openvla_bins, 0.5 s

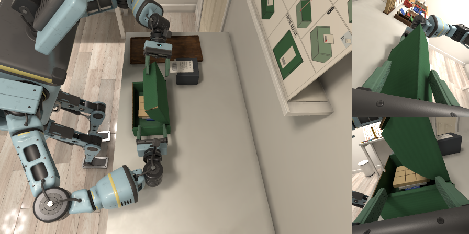R -99 46 898, -9 -74 67, 100 -6 7, 90. L -77 -183 892, -2 99 -10, -95 -5 -30, 70. Base. Camera 898, 3 -48 -87

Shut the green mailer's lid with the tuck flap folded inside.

128 128 128 128 128 128 209 87 148 154 137 194 92 162 128 128 128
